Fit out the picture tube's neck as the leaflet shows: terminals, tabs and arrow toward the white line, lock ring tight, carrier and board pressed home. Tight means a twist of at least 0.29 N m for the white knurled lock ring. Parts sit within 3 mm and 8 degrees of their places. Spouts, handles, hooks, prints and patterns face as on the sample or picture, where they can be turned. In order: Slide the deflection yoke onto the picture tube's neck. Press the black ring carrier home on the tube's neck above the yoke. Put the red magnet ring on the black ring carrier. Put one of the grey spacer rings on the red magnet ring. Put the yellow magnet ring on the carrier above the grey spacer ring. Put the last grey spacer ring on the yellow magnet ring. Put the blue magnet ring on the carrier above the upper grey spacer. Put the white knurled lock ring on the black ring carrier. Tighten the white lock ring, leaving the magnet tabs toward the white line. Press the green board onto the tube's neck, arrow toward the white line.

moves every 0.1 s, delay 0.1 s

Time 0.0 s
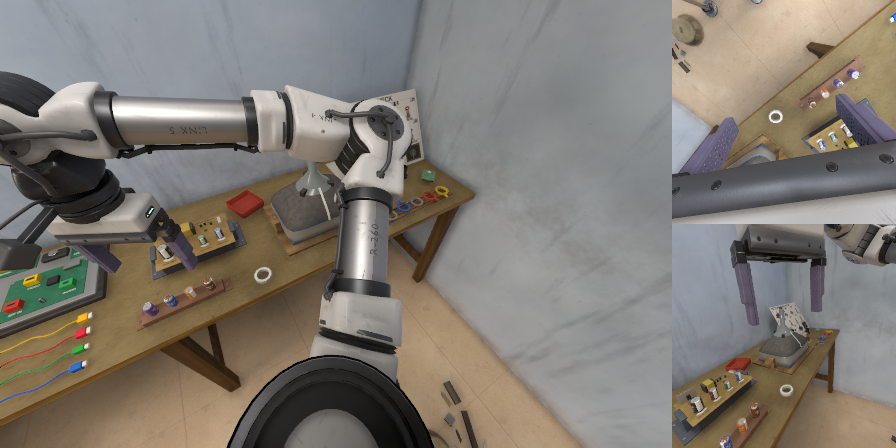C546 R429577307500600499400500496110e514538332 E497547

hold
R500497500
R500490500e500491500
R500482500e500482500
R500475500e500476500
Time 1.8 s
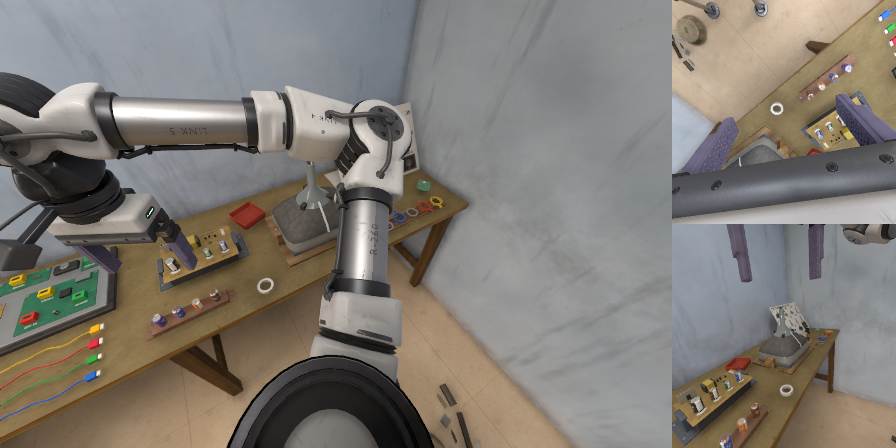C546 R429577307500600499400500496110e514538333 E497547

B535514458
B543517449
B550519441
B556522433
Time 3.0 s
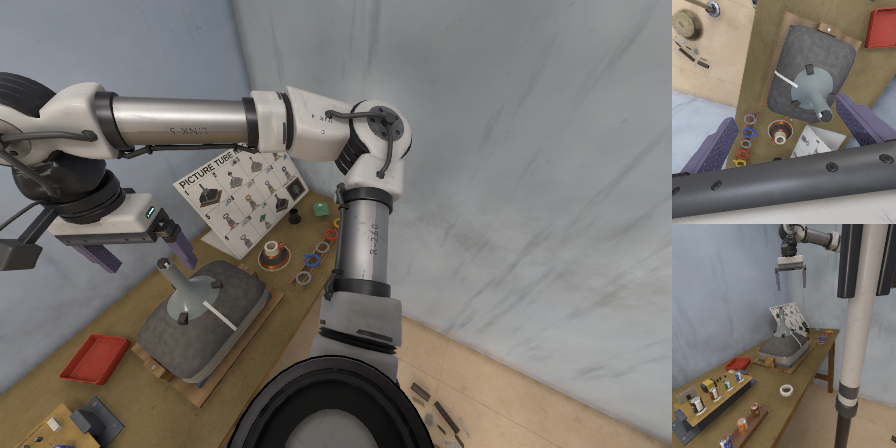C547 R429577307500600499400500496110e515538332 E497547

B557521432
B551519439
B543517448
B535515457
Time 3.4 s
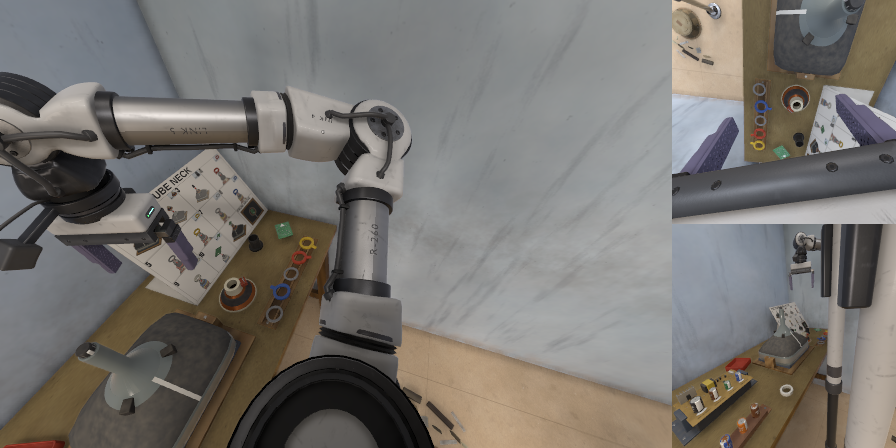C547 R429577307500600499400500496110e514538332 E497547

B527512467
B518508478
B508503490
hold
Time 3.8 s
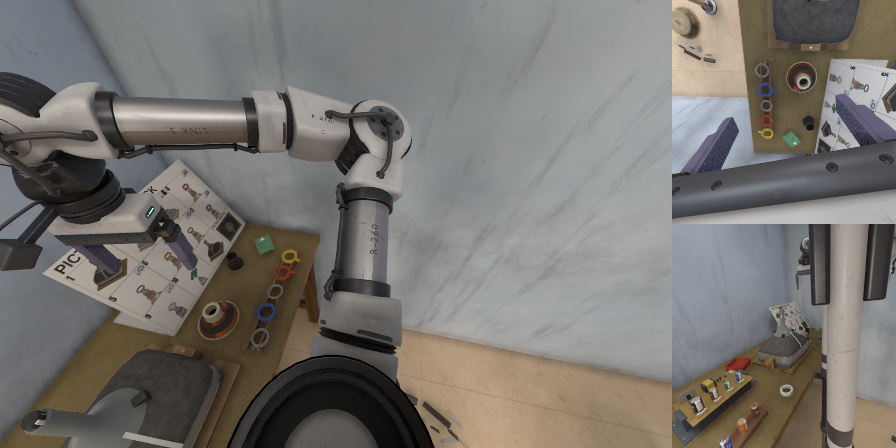C547 R429577307500600499400500496110e515538332 E497547

hold
hold
hold
hold
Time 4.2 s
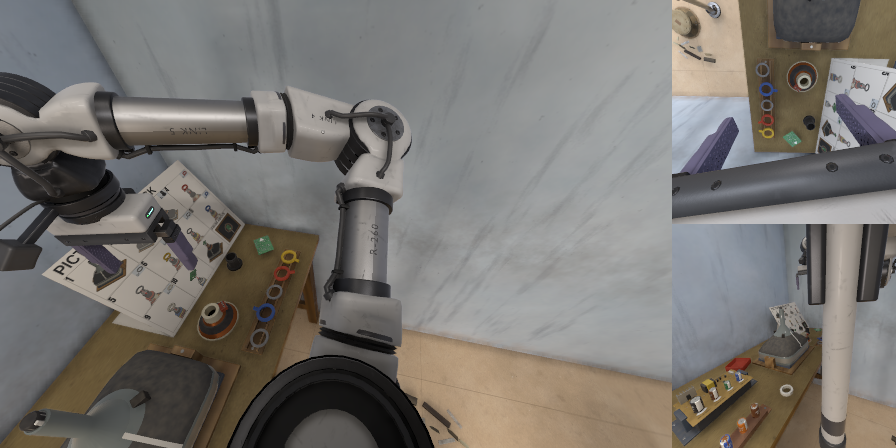C547 R429577307500600499400500496110e514538332 E497547

hold
E501500
E514500
E541499
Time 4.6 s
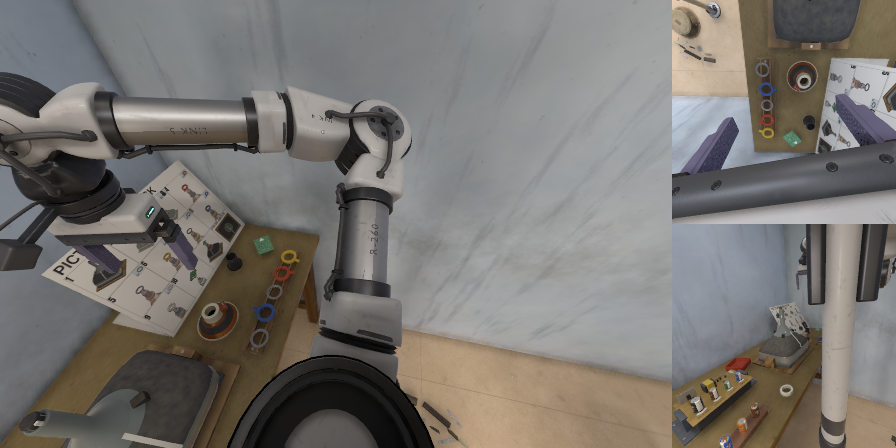C546 R430577308500600499400500497110e515538332 E498547

E576499
E605498
E619498
E612498
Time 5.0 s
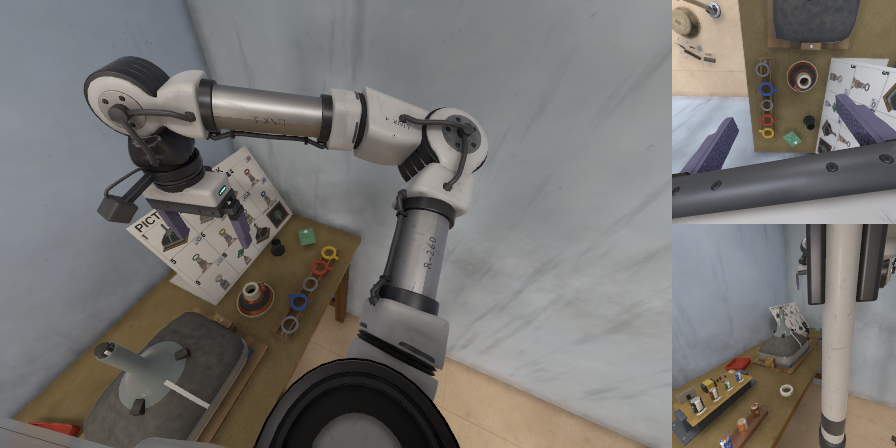C546 R460577328499600499405500532110e549538322 E518546

E585498
hold
hold
hold
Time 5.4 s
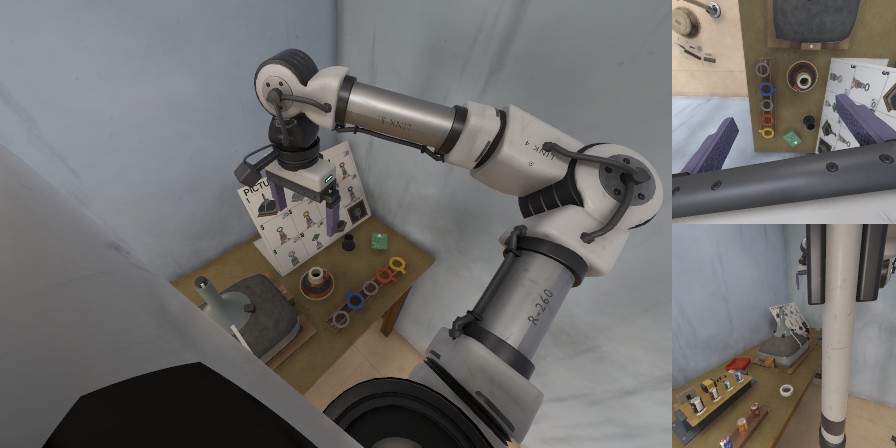C546 R489577336499600500418500557110e572538304 E535546

hold
hold
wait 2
R499494499
R496487498500499500500
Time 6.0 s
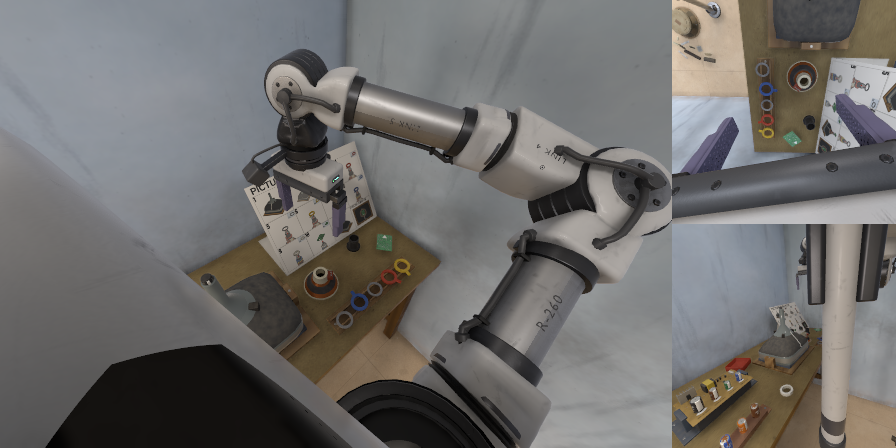C546 R490577336499600500418500558110e573538304 E535546

R488482493500495500500
R480483488500491500500
R469487482500486500500
R460493477500483500500
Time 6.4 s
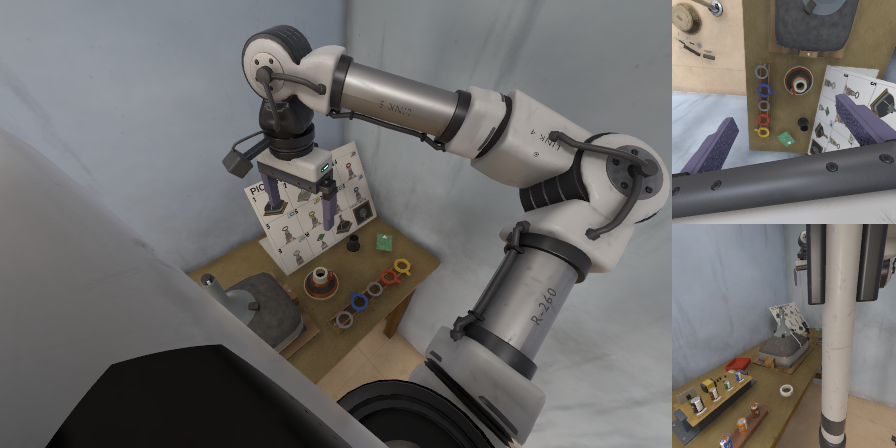C546 R483570332499600500412499548110e567535307 E535546

R454499473500481499500
R453503472500481500500
R455506473500481500500
R459507476500481500500
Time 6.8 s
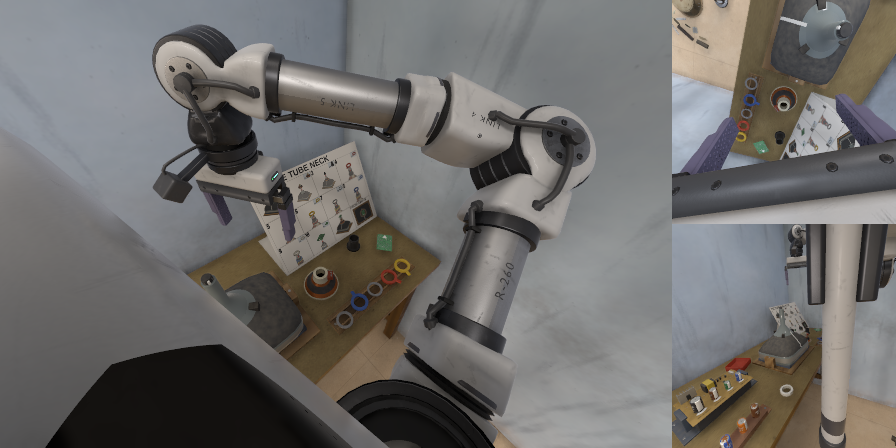C546 R464571321500600500403500524110e553532316 E535546

R465508480500481500500
R472508484500483500500
R482508489500488500500
R489507493500494500500
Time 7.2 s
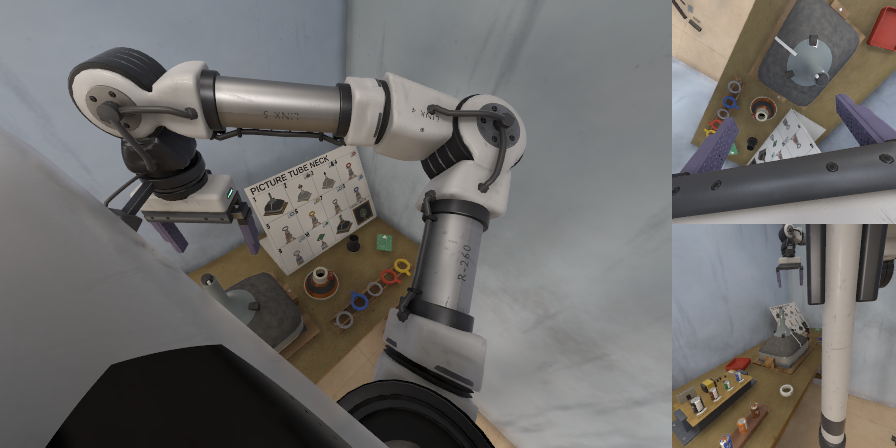C546 R452574314501600500400501501110e541532322 E535546

R495505497
hold
hold
hold
R503505503500500500460
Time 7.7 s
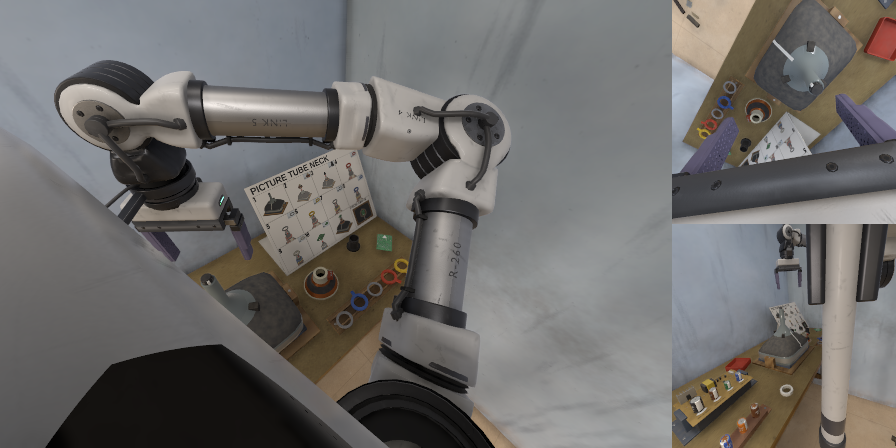C546 R451575313501600500400501499110e539532323 E535546

R506511508500500500460
R511519513500504500460
R514526518500508501500
R518533522500513501465
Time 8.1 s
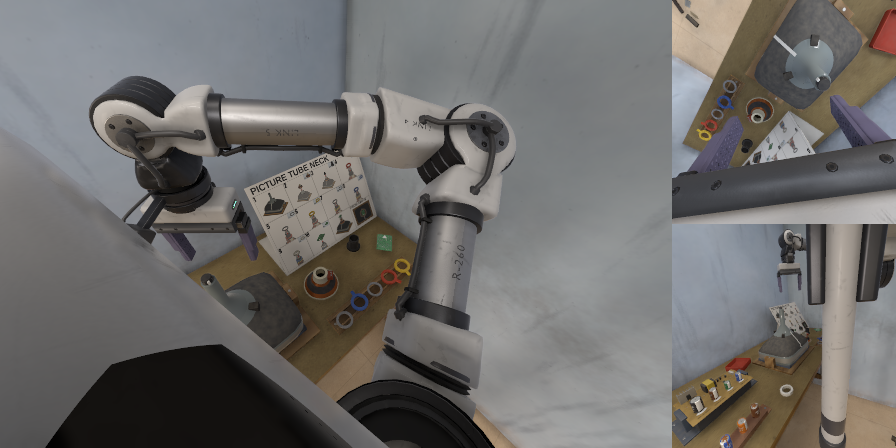C546 R455582318500600500400500504084e544536323 E535546

R521538525500516500500
R523541527500517500500e524514494
R523542528500517500500
R523541528500517500500
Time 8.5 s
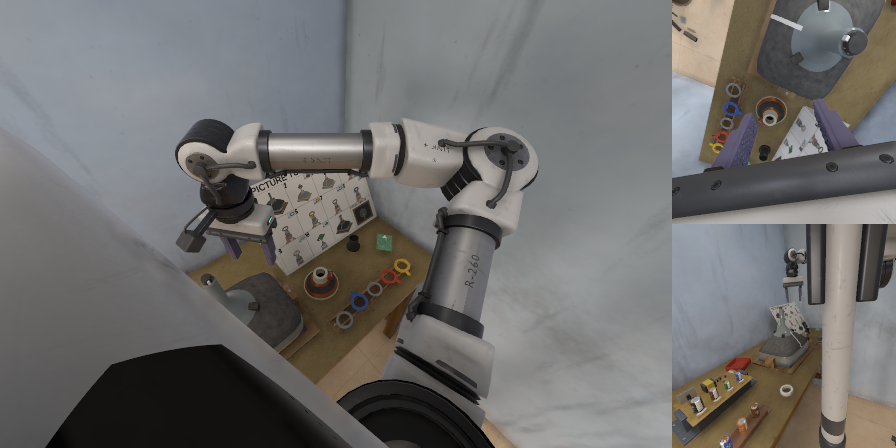C546 R464598328500600500404500527064e554543321 E535546

R522542527500517500500
R522542527501517500500
R522542527501517500500
R522542527500517500500
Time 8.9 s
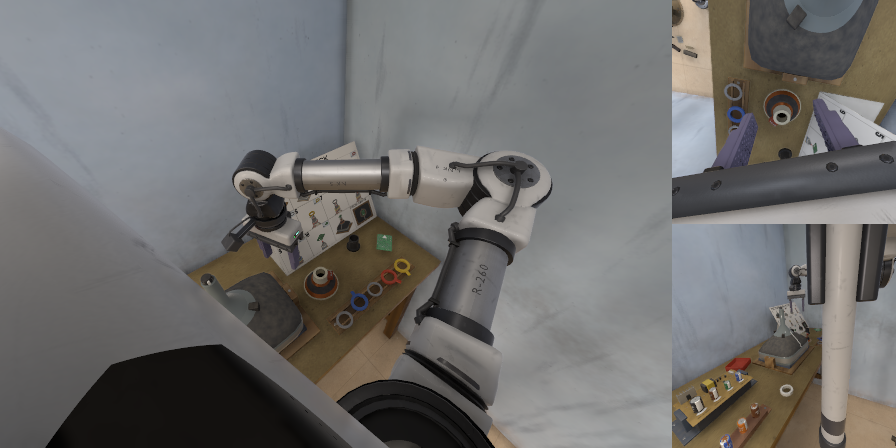C546 R473615340500600500413500549064e561550319 E535546

R521543527500517501500
R521544526501517500500
R520544525501517500500
R518542523500517500500
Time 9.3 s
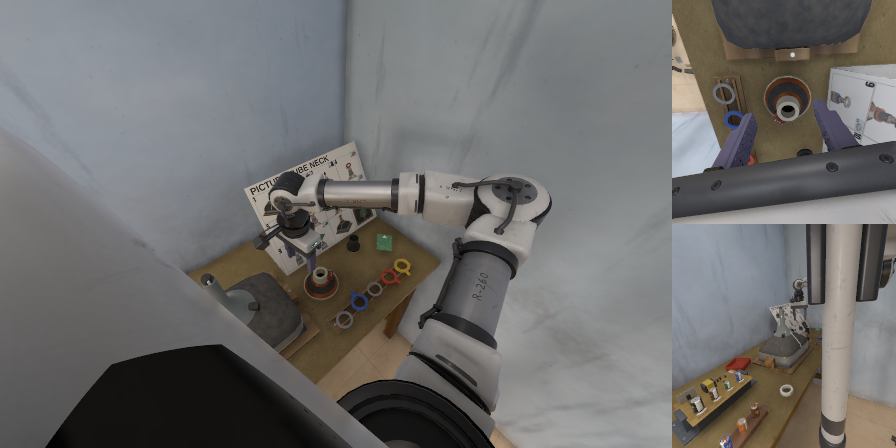C546 R481633350500600500427500569064e565559319 E535546

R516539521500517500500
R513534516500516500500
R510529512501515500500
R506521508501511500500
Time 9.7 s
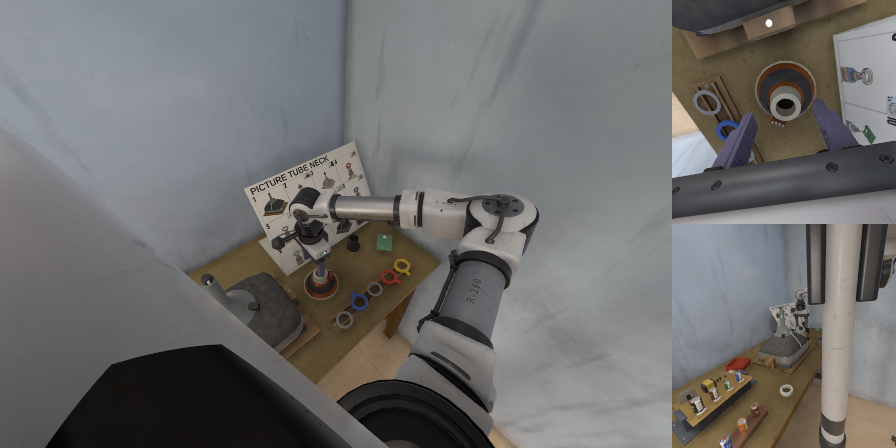C546 R487648357500600500445500583064e566566319 E535546

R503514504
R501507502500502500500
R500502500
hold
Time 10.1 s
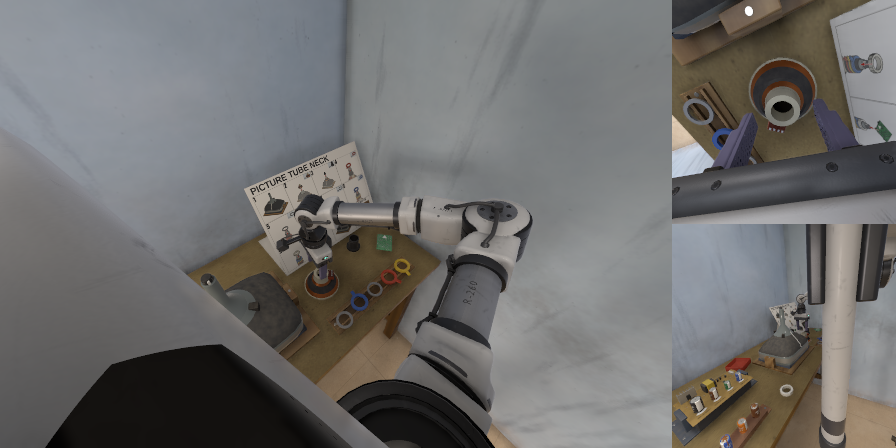C546 R488652358500600500449500586064e566569319 E535546

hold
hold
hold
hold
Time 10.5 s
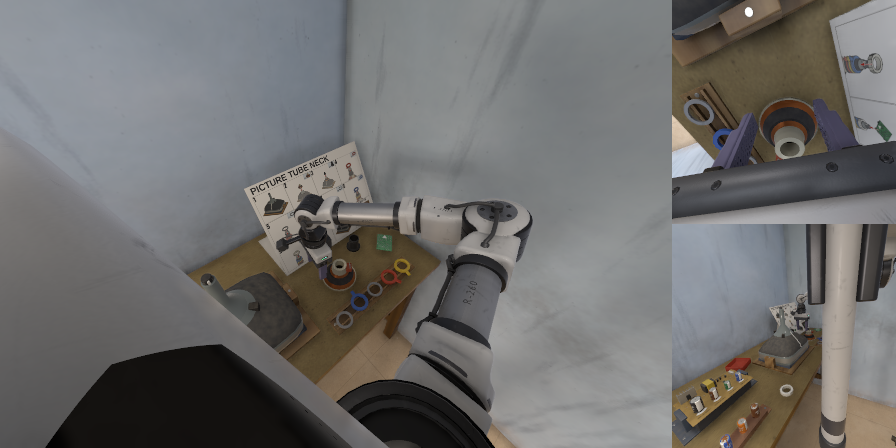C546 R488652358500600500449500586064e566568319 E535546

R506500503
R512501506
R521501509
R526502511
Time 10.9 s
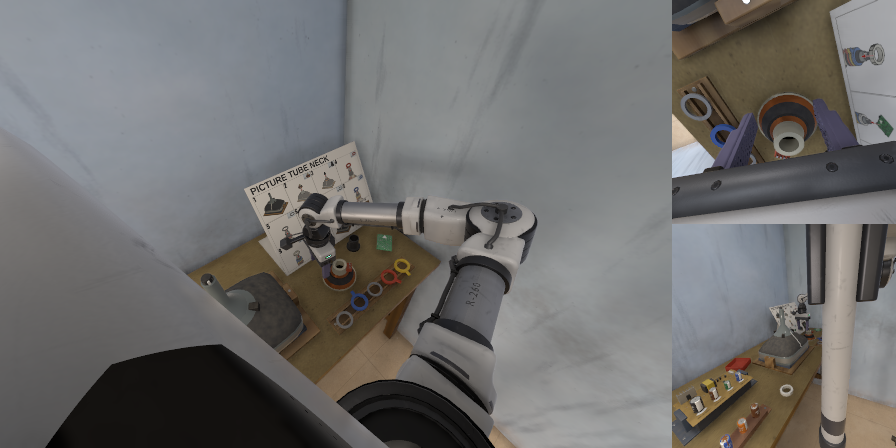C546 R492652360500600500449500586064e568568317 E535546

R529501513
R525501512
R519501509
R513501506
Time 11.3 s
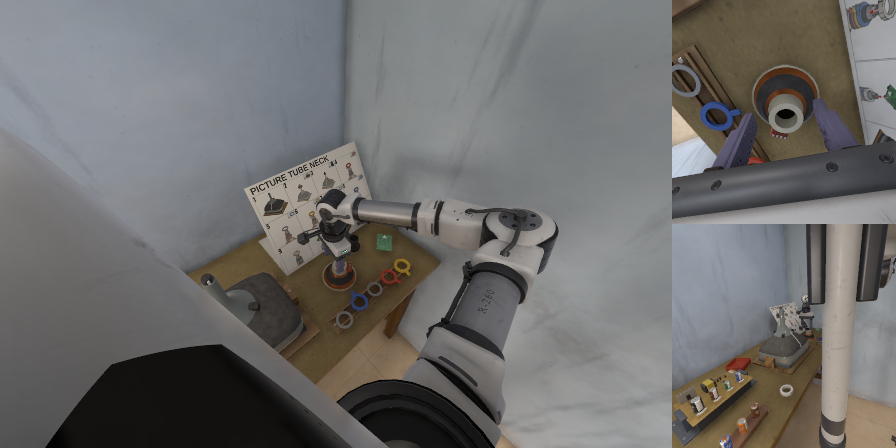C546 R502652365500600500449500586064e573568313 E535546

R507500503
hold
R500500500
hold
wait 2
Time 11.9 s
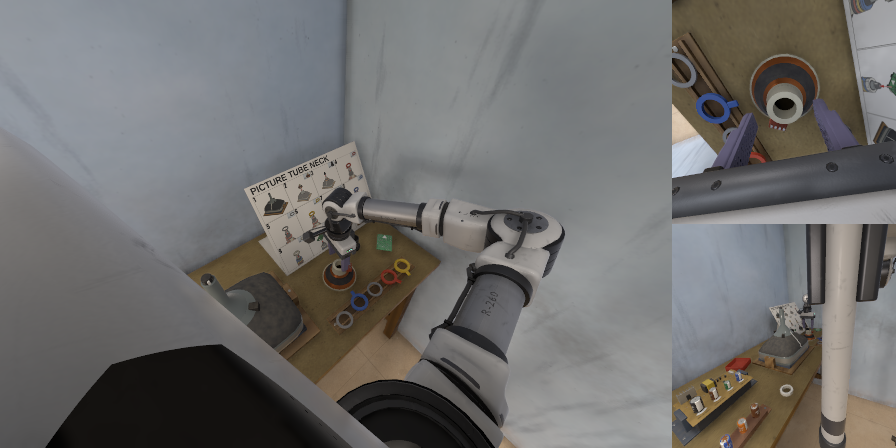C546 R504652366500600500449500586064e573568313 E535546

R501504501
R503508502
R503512502
R503513501
R501513500
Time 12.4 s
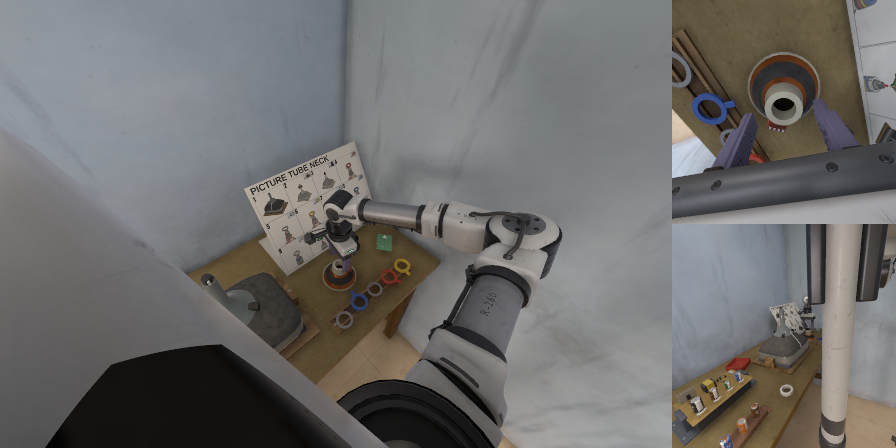C546 R505656366500600500449500586064e573570313 E535546

R500510500
R500507500
R500504500
R500502500
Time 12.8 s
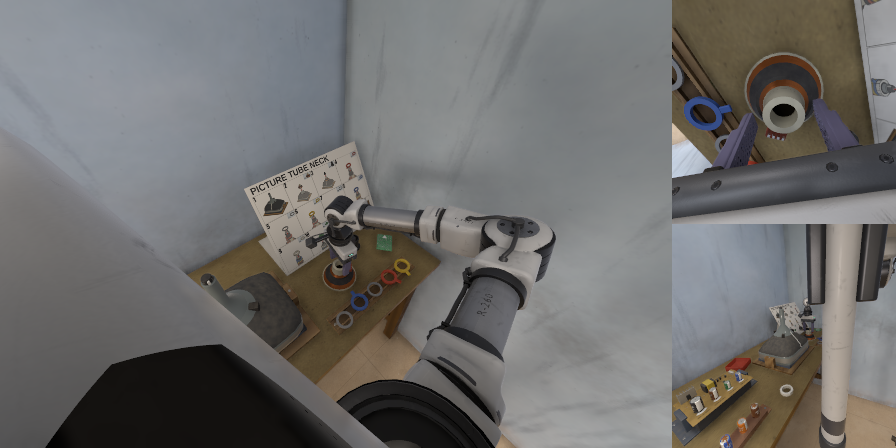C546 R505660366500600500449500586064e573572313 E535546

hold
R500500500500500500472
hold
hold
hold
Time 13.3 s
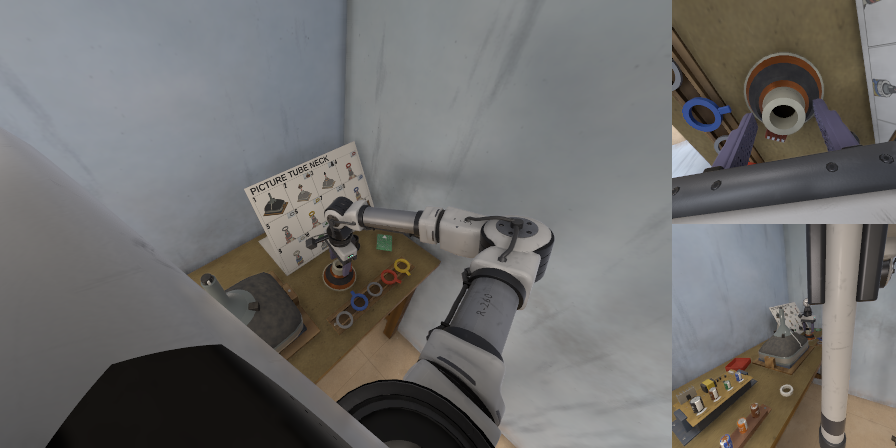C546 R505660366500600500449500586061e573572313 E535546

hold
hold
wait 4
R500493500
R500485500
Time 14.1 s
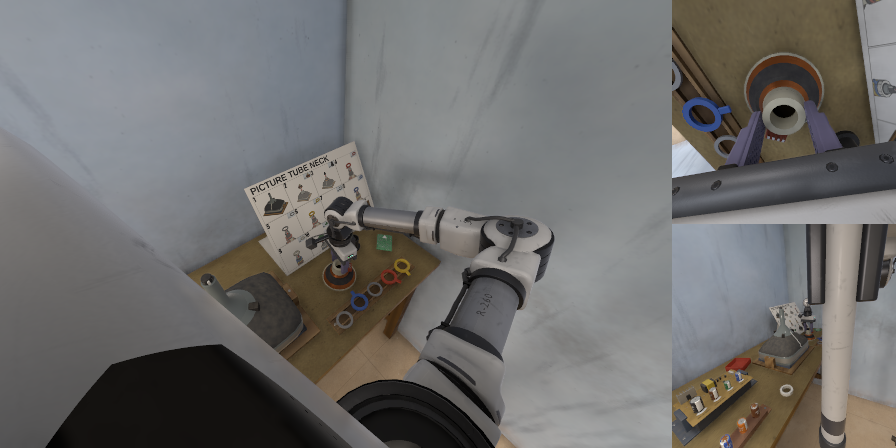C546 R505660366500600500449500586045e573572313 E535546

R497473498500502500500
R492464494500505500500
R485456489500508500500
R480452486500509500500
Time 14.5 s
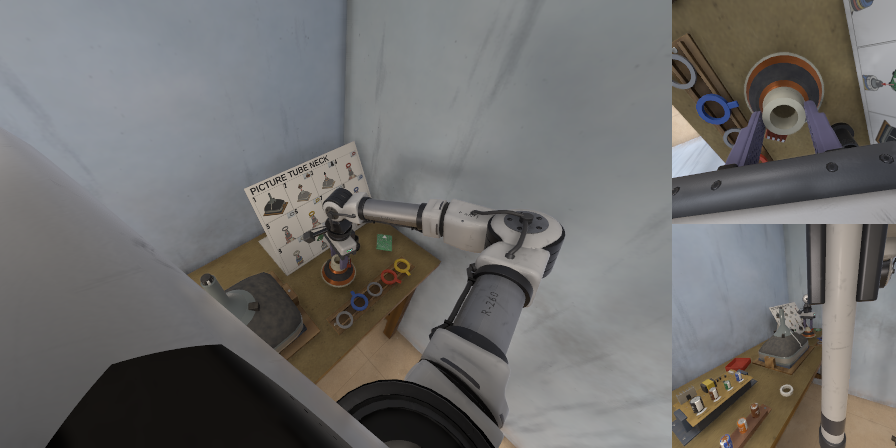C546 R503648365500600500453500588045e573565312 E535546

R476451483500510500500
R474452481500510500500
R472454480500510500500
R472454480500509500500
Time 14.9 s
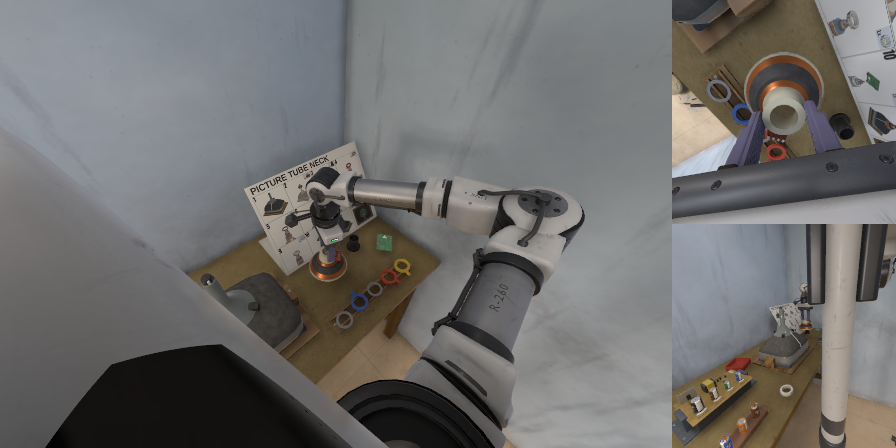C546 R493629357500600500466500594045e570554313 E535546

R472455480500509500500
R471455479500510499500
R470456479500510499500e483478505
R470456479500510500500e483491509
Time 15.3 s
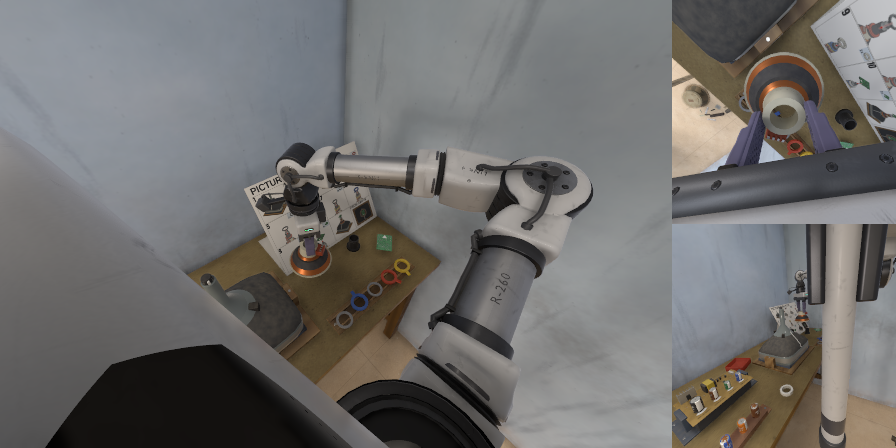C546 R482611349501600500479500598045e564543315 E535546

R470457479500510500500e482493510
R469458478500510500500e478493512
R467459477500509500500e474491512
R466460476500509500500e472486510
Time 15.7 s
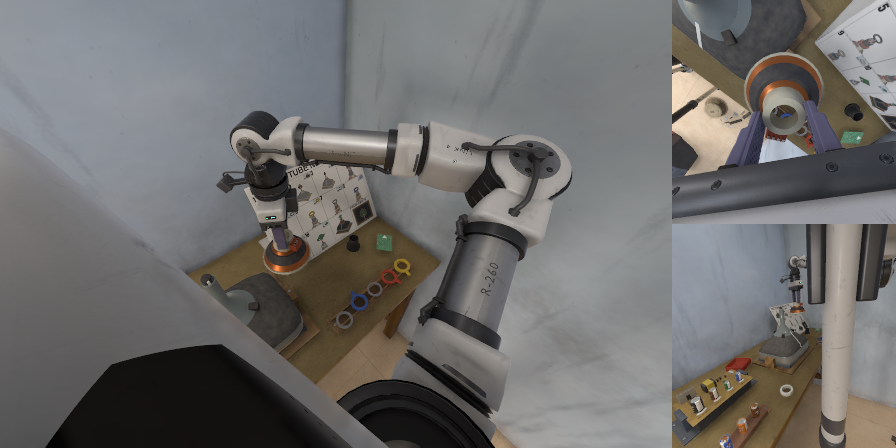C546 R469594340501600499493501600045e555541319 E535546

R464463476500510500500e468480507
R463466474500510500500e465487510
R462472473500510500500e464491511
R463480474501510500500e463496512
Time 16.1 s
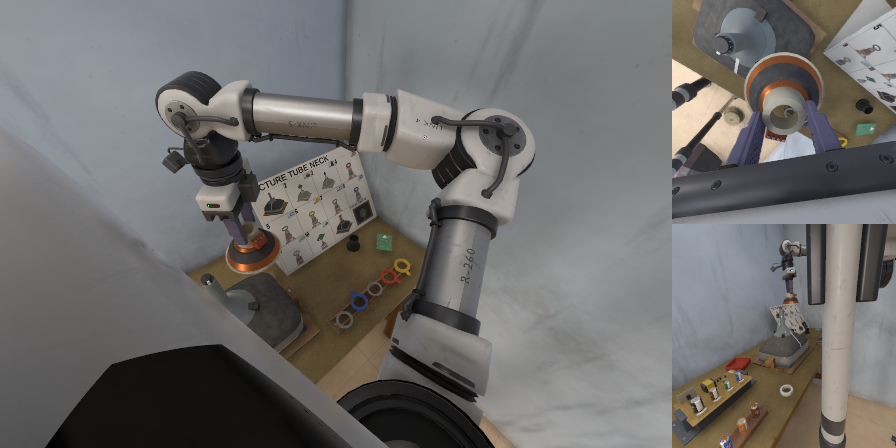C546 R454579330501600499506501600045e541535323 E535546

R466492477501510500500e466501512
R471504479500509500500e471503509
R478517484499509500500
R484527487500510500500
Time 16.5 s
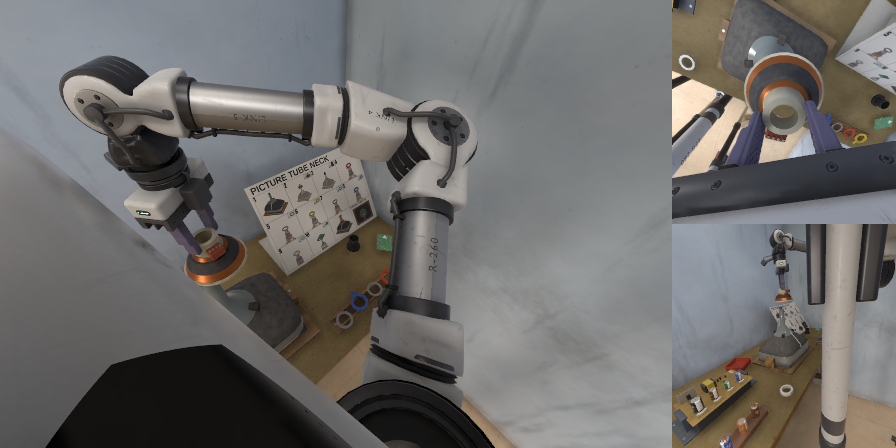C546 R441577321501600499520500598045e529535327 E535546

R490531492500510501500e492512507
R494530495500509501500e495523511
R498523498e497524510
R500516499500503500500
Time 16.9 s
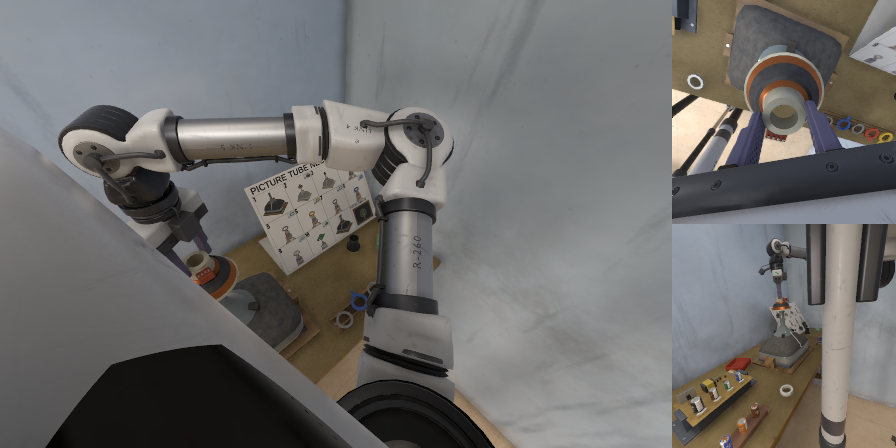C546 R437590318500600499533501595045e527542330 E535546

R500507500
hold
hold
hold
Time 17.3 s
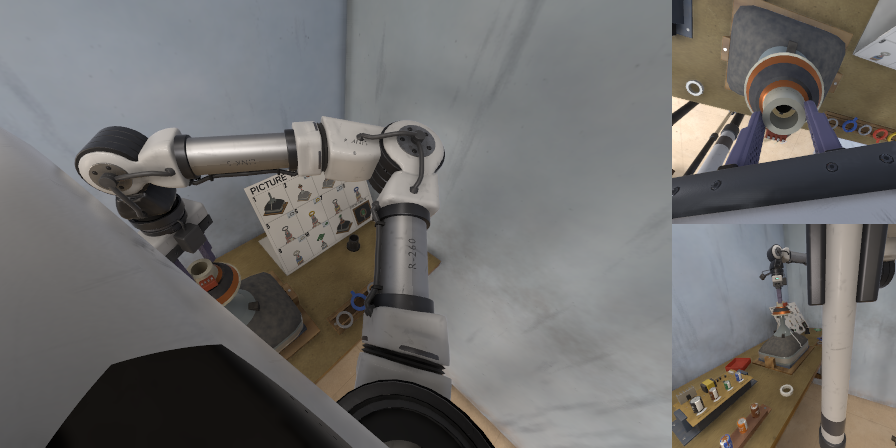C546 R437593318500600499534501594045e527543331 E535546

R501502499
R501507499
R501512499
R500515499
R500518500
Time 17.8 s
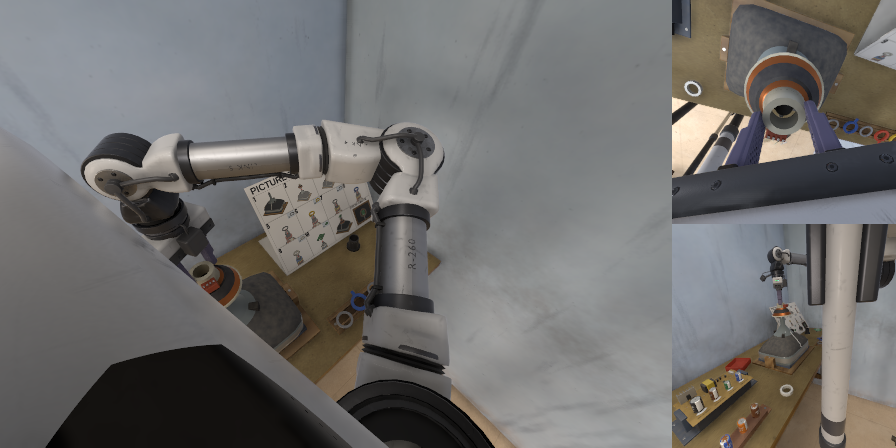C546 R438596317501600499534501594045e527545331 E535546

R500520500
R501524500
R500527499
R500528499
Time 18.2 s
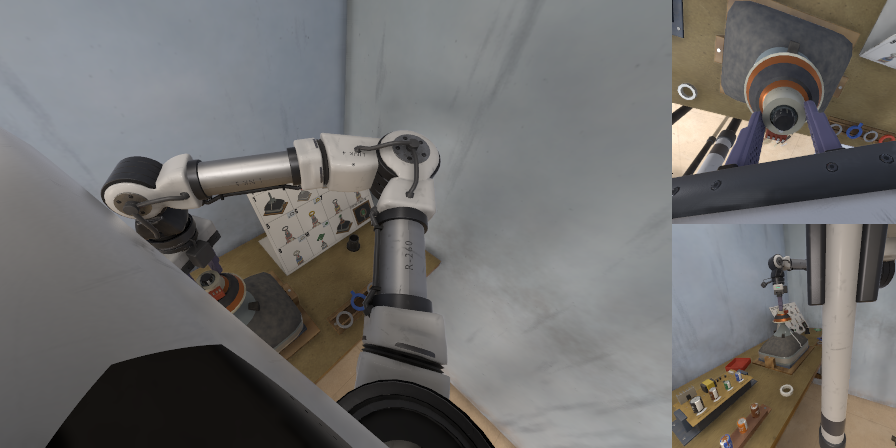C546 R438606317501600499534501594045e527549332 E535546

R500526499
R500521500
R500516500
R500512500
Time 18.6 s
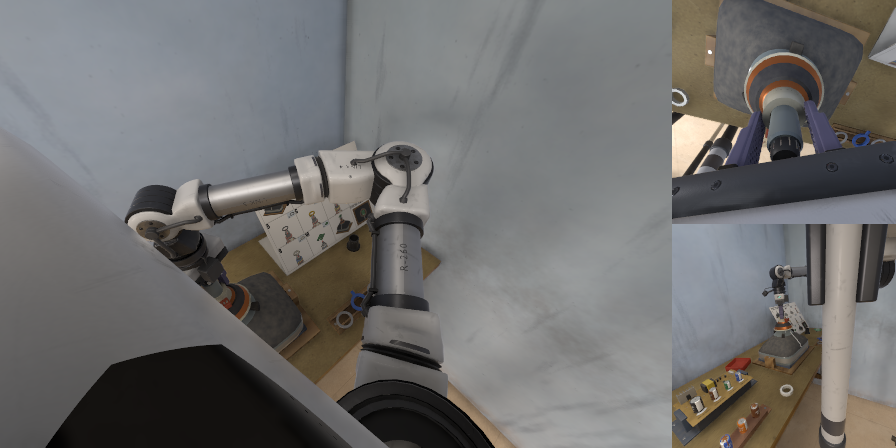C546 R438616317501600499534500594045e526553333 E535546

R500509500
hold
hold
R500499500
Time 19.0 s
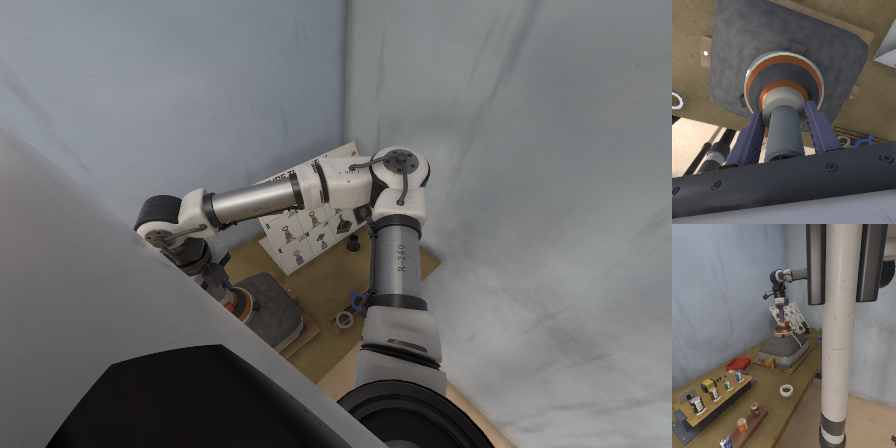C546 R438619317500600499534500594045e527554334 E535546

hold
hold
hold
R500500500500500500510
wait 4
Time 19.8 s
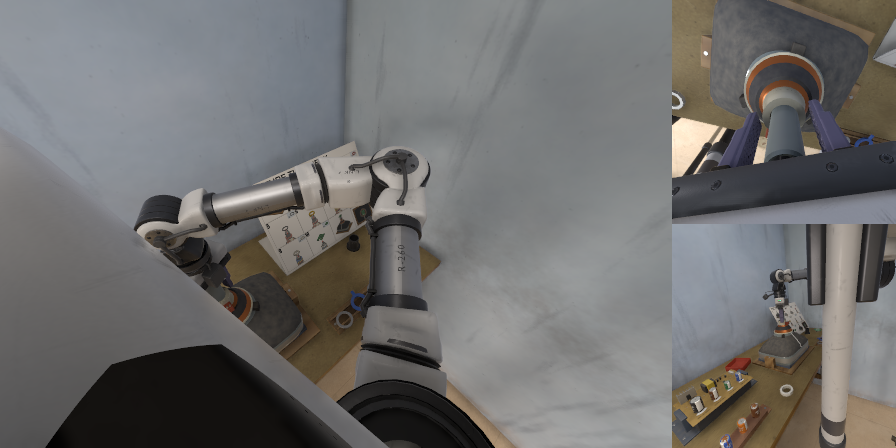C546 R438619317501600499534500594055e526554334 E535546

hold
E495499
E474494
E446488
E422482
E417481
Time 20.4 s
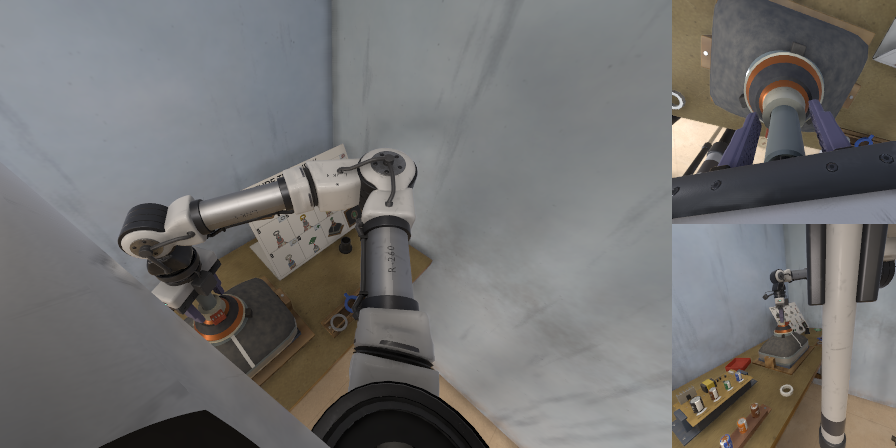C544 R428619309501600499523500597055e514555336 E528544

E436486
hold
hold
hold
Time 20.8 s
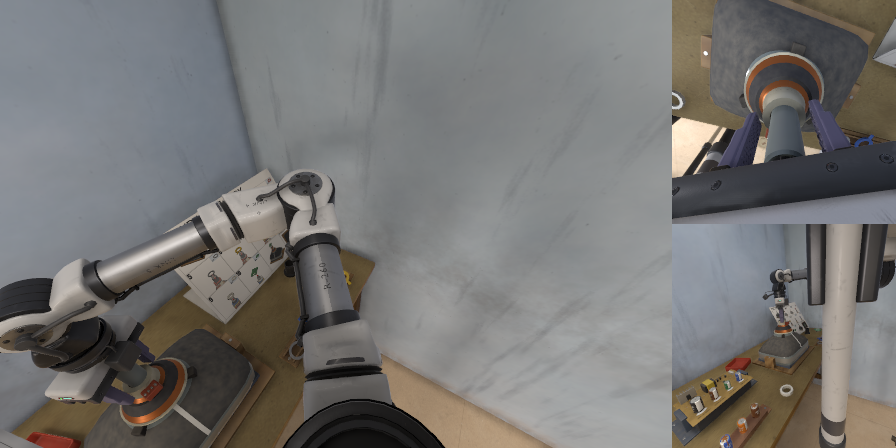C541 R411620287501600500497500600055e488556334 E514541

hold
hold
hold
R500494500
R500486500
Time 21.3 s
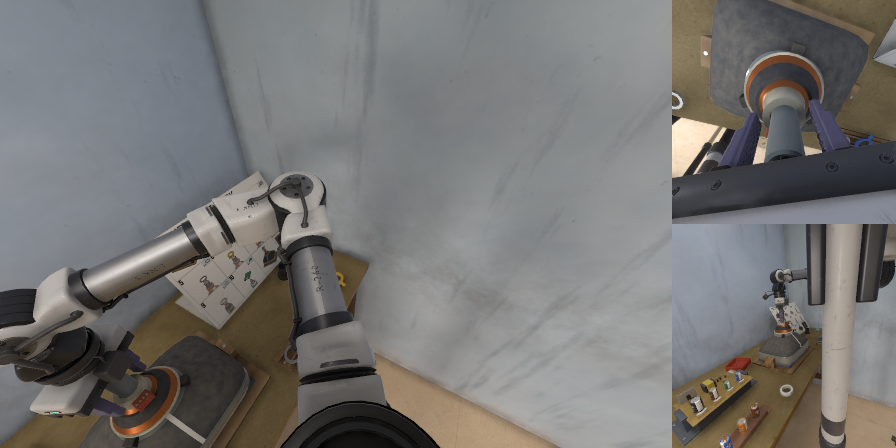C541 R410620286501600500496501600055e487555334 E513541

R500474500500503500500
R500465500500505500500
R500460500500508500500
R500460501500509500497
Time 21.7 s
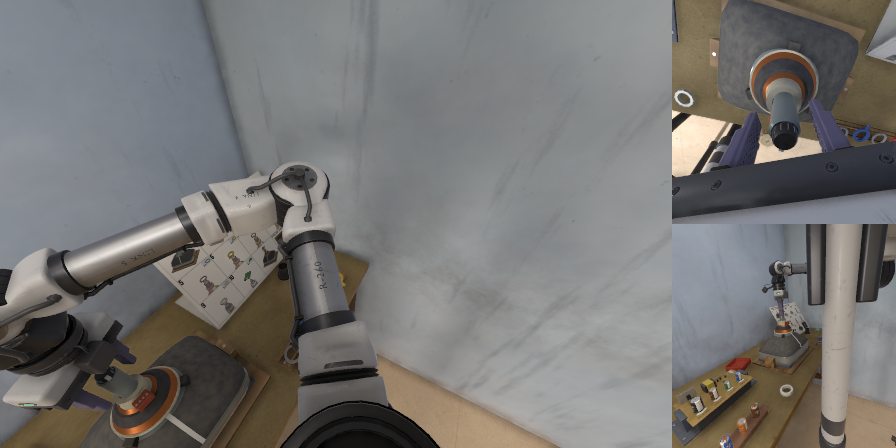C541 R410607286501600499502501600055e488549333 E513541

R502466507500510500500
R505474515500510499500
R510482527500510499500
R515488537501510500500
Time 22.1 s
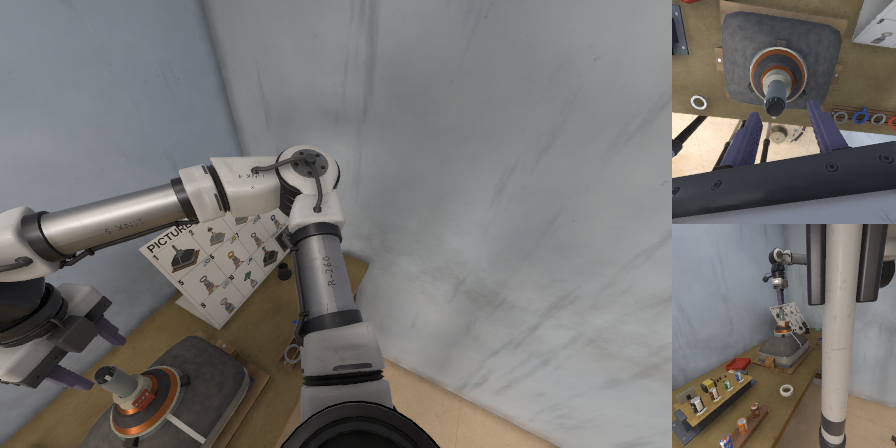C541 R412596291501600499516501599052e493543332 E513541

R520494546501510500500
R521499551500510500500e537508505
R521506552500510500500e536512505
R521512551500510500500
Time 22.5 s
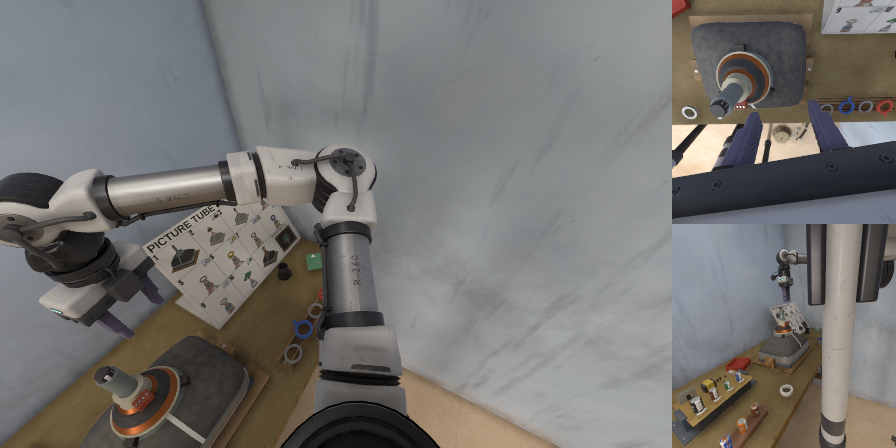C541 R421595311500600499530500595052e508545333 E513541

R521518549500510500500
R520522549501510500500
R520526548501510500500
R519527546500510500500
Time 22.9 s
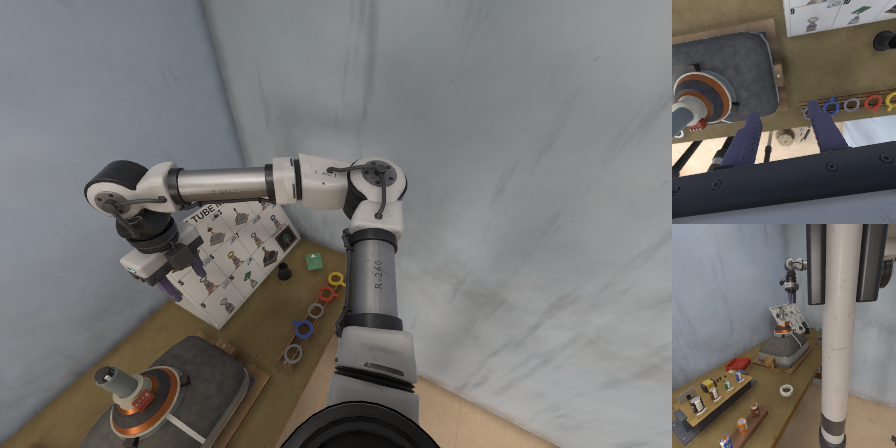C541 R429603331500600500543500590052e519551334 E513541

R519529545500510500500
R518530544501510500500
R518532543501510500500
R517533543500510500500
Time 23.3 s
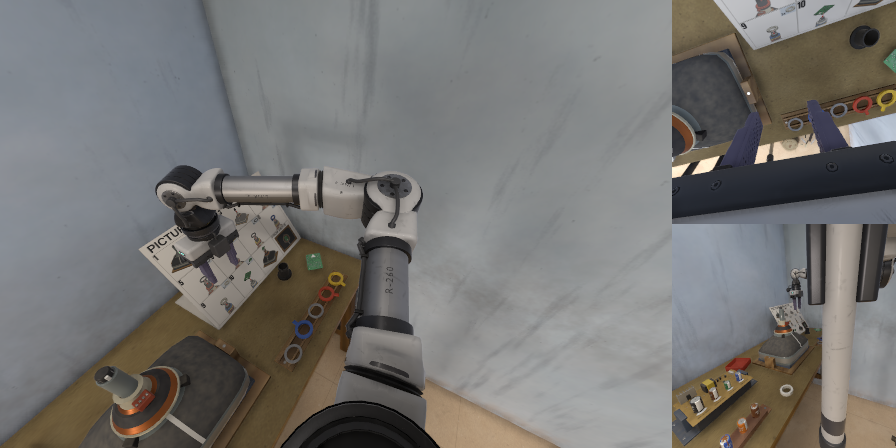C541 R437615349500600500556500583052e526557334 E513541

R518534543500510500500
R517534542501510500500
R517535541501510500500
R517536541501510500500
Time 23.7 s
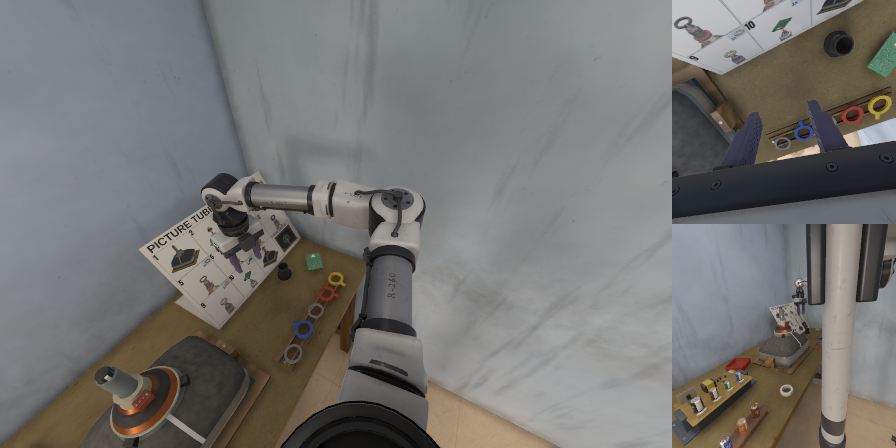C541 R444629366500600500567500574052e528565335 E513541

R517537540500510500500e499523502
R515538539500510500500
R514538536501510500500
R513536532501510500500
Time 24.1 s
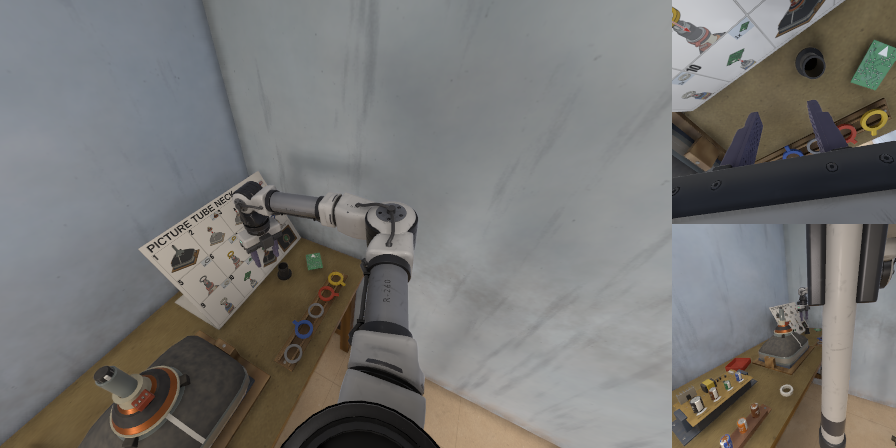C541 R450645382501600499577500564052e527574336 E513541

R510533524501510501500
R506529517501509501500
R504522510501506500500
R501515505500503500500
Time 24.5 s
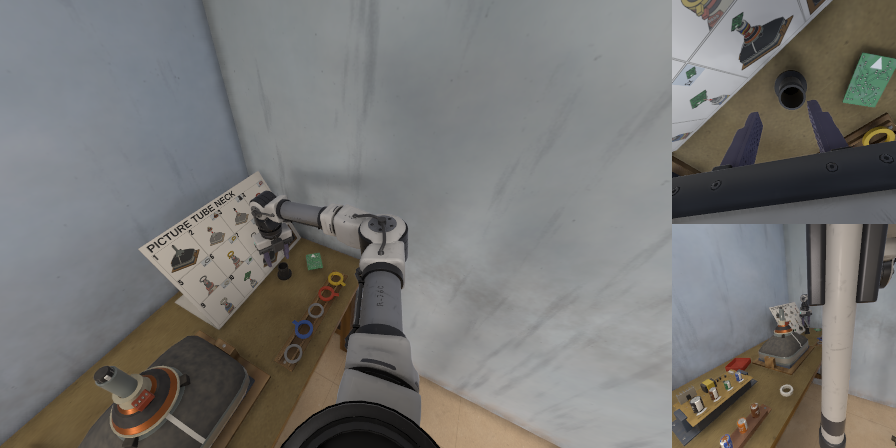C541 R454657389500600500584500554052e525580336 E513541

R501507502
hold
hold
hold
R501508500
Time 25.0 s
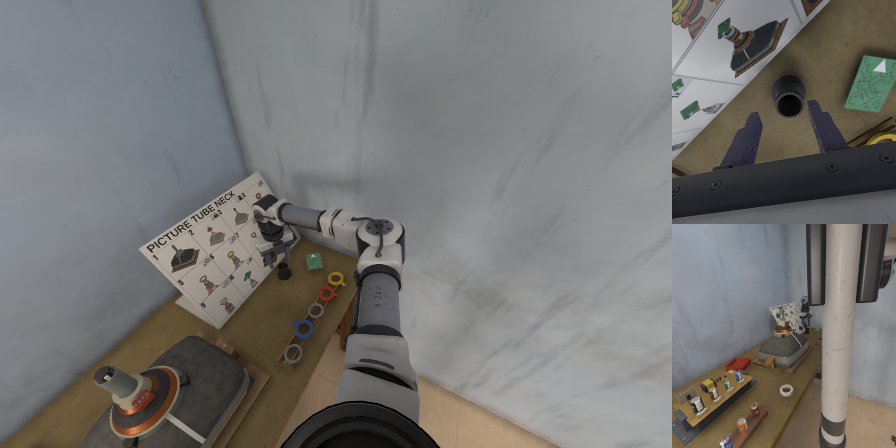C541 R454658390500600500584500554052e524581336 E513541

R503516500
R504523501
R504524501
R502524500
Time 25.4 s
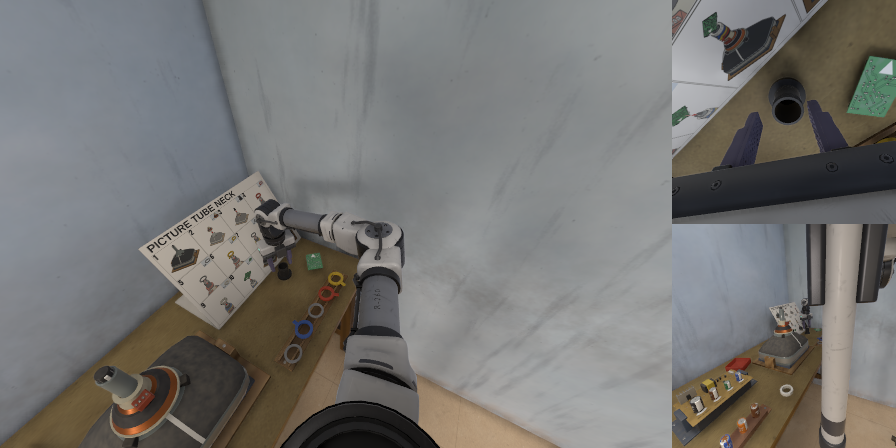C541 R455665390500600500584500554052e524585336 E513541

R501521500
R500513501
R500508500
hold
